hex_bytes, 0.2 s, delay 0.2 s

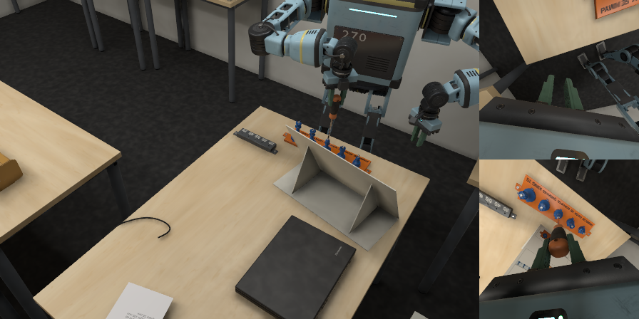R 357 900 1258, 1 100 -1, 99 -1 16, 31. L 674 1032 1195, 0 100 1, -39 -1 92, 21. Base. Camera 1898, 0 69 73, 100 0 0

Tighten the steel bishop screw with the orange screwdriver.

80D80C7FA7F781726BFFF800800800800800800CF0800800800
